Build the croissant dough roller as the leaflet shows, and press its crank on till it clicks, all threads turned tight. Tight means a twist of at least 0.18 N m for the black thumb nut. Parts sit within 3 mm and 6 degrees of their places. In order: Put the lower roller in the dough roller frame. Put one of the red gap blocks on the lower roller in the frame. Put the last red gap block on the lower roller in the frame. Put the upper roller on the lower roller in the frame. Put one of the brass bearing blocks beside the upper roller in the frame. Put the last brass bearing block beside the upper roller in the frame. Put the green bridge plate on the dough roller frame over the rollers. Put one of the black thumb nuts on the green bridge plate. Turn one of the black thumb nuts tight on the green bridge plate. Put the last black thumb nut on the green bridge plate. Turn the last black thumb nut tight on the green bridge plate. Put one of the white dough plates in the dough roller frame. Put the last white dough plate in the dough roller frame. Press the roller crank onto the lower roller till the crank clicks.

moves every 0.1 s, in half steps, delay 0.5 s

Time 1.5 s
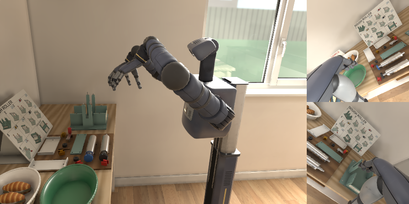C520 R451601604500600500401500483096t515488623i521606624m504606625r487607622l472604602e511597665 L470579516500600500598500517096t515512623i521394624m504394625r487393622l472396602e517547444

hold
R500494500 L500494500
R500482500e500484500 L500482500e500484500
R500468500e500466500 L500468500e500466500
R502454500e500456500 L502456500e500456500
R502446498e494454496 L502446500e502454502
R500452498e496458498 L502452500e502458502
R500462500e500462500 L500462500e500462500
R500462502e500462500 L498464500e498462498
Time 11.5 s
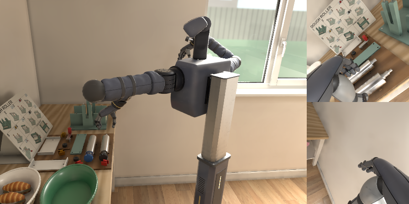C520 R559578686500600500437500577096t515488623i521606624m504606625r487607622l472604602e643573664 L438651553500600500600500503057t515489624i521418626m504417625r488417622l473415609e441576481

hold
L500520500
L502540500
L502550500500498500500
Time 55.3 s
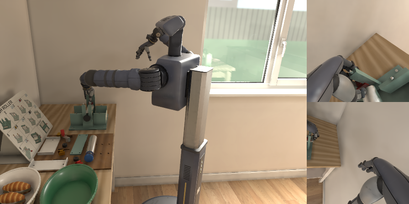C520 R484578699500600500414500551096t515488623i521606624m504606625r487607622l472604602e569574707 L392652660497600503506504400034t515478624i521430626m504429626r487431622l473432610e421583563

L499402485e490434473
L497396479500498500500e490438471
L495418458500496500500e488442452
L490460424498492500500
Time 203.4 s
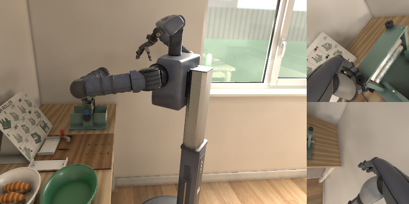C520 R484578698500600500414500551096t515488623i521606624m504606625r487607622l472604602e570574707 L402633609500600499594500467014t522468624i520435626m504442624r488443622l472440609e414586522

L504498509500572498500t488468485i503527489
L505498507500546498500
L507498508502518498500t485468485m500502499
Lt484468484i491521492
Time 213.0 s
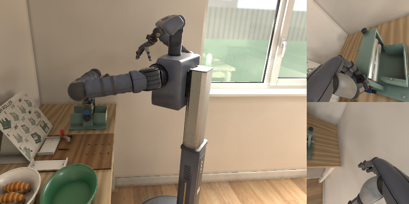C520 R484578698500600500414500551096t515488623i521606624m504606625r487607622l472604602e570574707 L401633608500600500571500429013t531467623i519431626m504448622r488441622l472439610e416584510

Lt495499500m501502500
hold
L502500500m500502500
Li501501500
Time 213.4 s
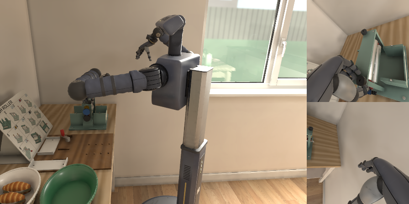C520 R484578699500600500414500551096t515488623i521606624m504606625r487607622l472604602e570574707 L401633610500600500570500429034t520477624i520427626m503428625r488430622l472429610e416584511

hold
L500484500
L498462498t500499500i500503499m500501500r500502500l500501500
L494456472500496500500t500498500m500500501r500504500l500504500
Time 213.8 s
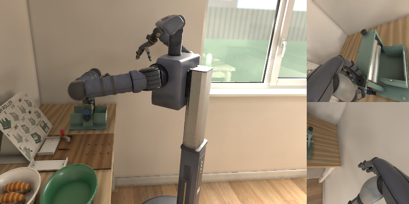C520 R484578699500600500414500551096t515488623i521606624m504606625r487607622l472604602e570574707 L401633609500600500570500429032t515477624i520430626m504430625r488429622l472427610e416584511

L486464435500490500500t501488497i500507498m500503499
L480478407500486500500t499497500i500501500m500503500
L478488397500484500500t500489497i500504499m500504499
L477494392500484498500t499505502i500497502m500499501e541482409
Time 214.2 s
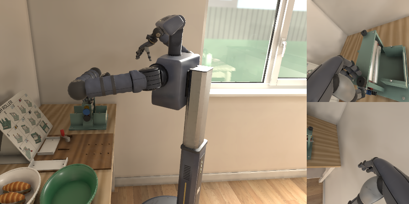C520 R484578699500600500414500551096t515488623i521606624m504606625r487607622l472604602e570574707 L401629610500600500570500429030t515476624i521431625m504430625r488430622l472427610e415583511

Re500500500 L476494394500484500500t500497500i500501500m500501500
L478494397498482500500t500506502i500498501m500500501
L477494399498482500500m500501500
L476496396500484500500
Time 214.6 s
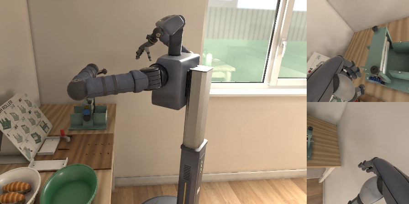C520 R484578699500600500414500551096t515488623i521606624m504606625r487607622l472604602e570574707 L397624592500600500577500436019t515469623i521435624m504433625r488433622l472431610e421580495

L476494394500484500500
L476496394500484500500
L476498396500484500500
L476496396498482500500
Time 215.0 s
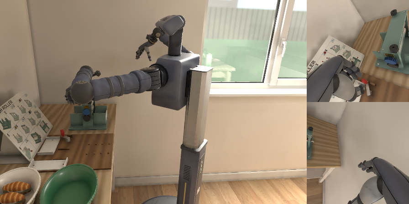C520 R484578699500600500414500551096t515488623i521606624m504606625r487607622l472604602e570574707 L392622569500600500584500446022t515471624i521434625m504434625r488433622l472431610e432576477

L476496396498482500500
L476498396500484500500
L476498396500484500500
L476498396500484500500
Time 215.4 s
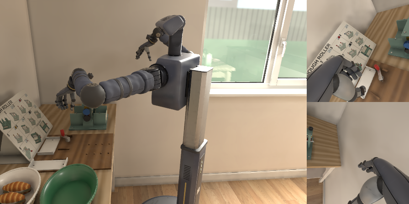C520 R484578699500600500414500551096t515488623i521606624m504606625r487607622l472604602e570574707 L388622549500600500590501456024t515473625i521434626m504434625r488433622l472431610e442574466

L476500396500484500500
L476500396500482500500
L476500396500482500500e534498487
L478502395498484500500e529500490
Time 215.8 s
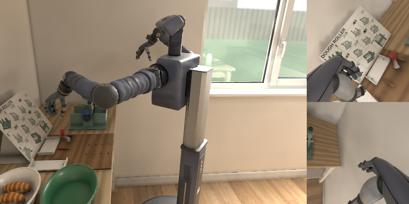C520 R484578699500600500414500551096t515488623i521606624m504606625r487607622l472604602e570574707 L382621523500600500595500469024t515473625i521434626m504434625r488433622l472431610e459571455

L478504397498484500500e525500491
L479508411500486500500
L484508433500488500500
L493508459
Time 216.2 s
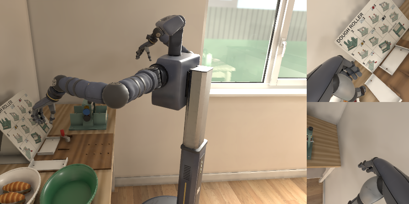C520 R484578699500600500414500551096t515488623i521606624m504606625r487607622l472604602e570574707 L376621500500600500598500482024t515473625i521434626m504434625r488433622l472431610e468569451

L497502485
hold
hold
hold
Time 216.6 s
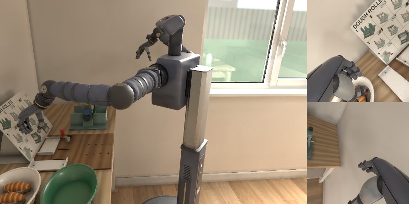C520 R484578699500600500414500551096t515488623i521606624m504606625r487607622l472604602e570574707 L372622481500600500600500492024t515473625i521434626m504434625r488433622l472431610e471569450

hold
B502500498
B512500488
B525499472
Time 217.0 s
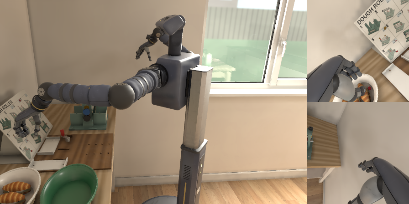C520 R484578699500600500414500551096t515488623i521606624m504606625r487607622l472604602e570574707 L372623479500600500600500493024t515473625i521434626m504434625r488433622l472431610e471568450

R492504507 L492504507 B532498458
R489506512 B528498459
B515499475
hold
R520490483 L518492482
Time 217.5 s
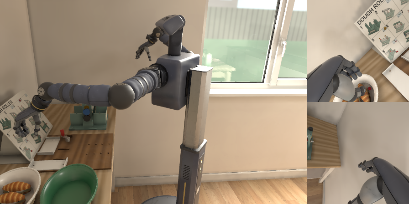C520 R483577700499600500414499551096t515488623i521606624m504606625r487607622l472604602e567574709 L370622480500600500600500493024t515473625i521434626m504434625r488433622l472431610e465568454

hold
hold
L489506509500500500500
hold
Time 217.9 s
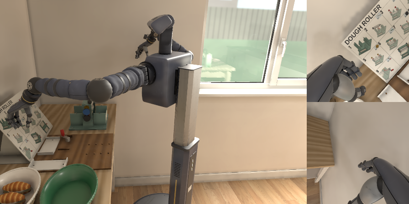C520 R483580713501600499419501559096t515488623i521606624m504606625r487607622l472604602e572574710 L351624504501600499599499484024t515473625i521434626m504434625r488433622l472431610e449569464

hold
hold
hold
L500520498 B500500500
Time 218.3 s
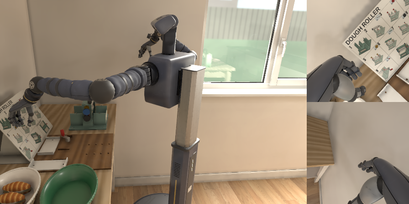C520 R486577709499600500419499559096t515488623i521606624m504606625r487607622l472604602e572574710 L354623500500600500599500484024t515473625i521434626m504434625r488433622l472431610e451568463

L498546502
L500568502
L502580500
L506586497
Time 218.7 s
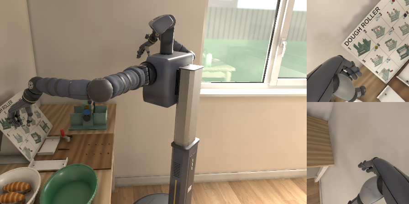C520 R486578710500600500419500558096t515488623i521606624m504606625r487607622l472604602e571574710 L354623501500600500599500484024t515473625i521434626m504434625r488433622l472431610e450568463

L504588497
L502588496
L502584500
L502564500
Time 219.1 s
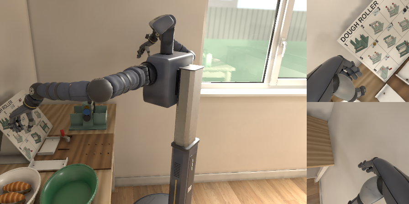C520 R485578710500600500419500558096t515488623i521606624m504606625r487607622l472604602e571574710 L354634501500600500599500484024t515473625i521434626m504434625r488433622l472431610e449568464

L502542500
L502520498
hold
hold
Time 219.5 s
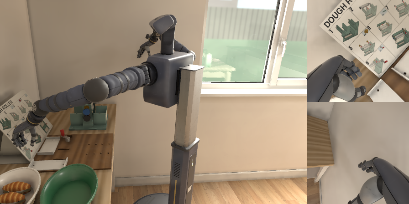C520 R485578710500600500419500558096t515488623i521606624m504606625r487607622l472604602e571574710 L355653500500600500599500484024t515473625i521434626m504434625r488433622l472431610e443569467

L500500500
L500504500
L498520500
L496538501500498500500
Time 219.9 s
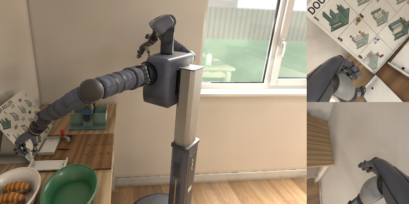C520 R485578710500600500419500558096t515488623i521606624m504606625r487607622l472604602e571574710 L355661500500600500599500484024t515473625i521434626m504434625r488433622l472431610e441570468

L496548501
L496550501t500495500i500505500m500504500r500505500l500505500
L498544502t500494500m500505500l500506500
L500534500i500506500m500505500r500506500l500506500
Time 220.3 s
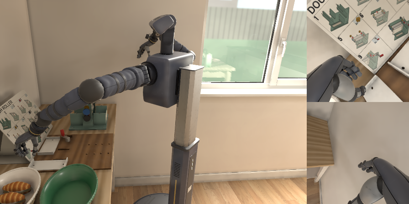C520 R485578710500600500419500558096t515488623i521606624m504606625r487607622l472604602e571574710 L355662500500600500599500484024t515473625i521434626m504434625r488433622l472431610e441570468

L500518500t500495500i500506500m500505500r500506500l500506500
L500506500t500495500i500506500m500505500r500506500l500506500
Lt500495500i500506500m500505500r500506500l500506500
Lt500494500i500501499m500505500r500506500l500506499
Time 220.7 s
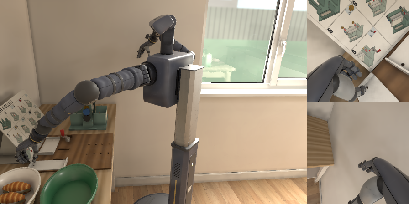C520 R485578710500600500419500558096t515488623i521606624m504606625r487607622l472604602e571574710 L354673501500600500599500485017t515469625i521437626m504437625r488437622l472435610e434574472

Lt500499500m500505500r500505500
L500500500m500505500
Lt501482493i499513496m500503498r500503499l501503500
Lt504464482i498522492m501507495
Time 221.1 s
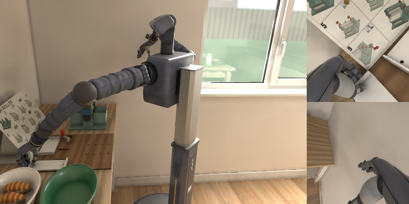C520 R485578710500600500419500558096t515488623i521606624m504606625r487607622l472604602e571574710 L354676501500600500599500485005t515464625i521444626m504443625r488444622l472443610e433575473

Lt507454470i498528486m501511492
Lt506456471r501506497
L500496500t505459474i495525487l500501500
L500480500t504466482i497522490m501510495r501506497
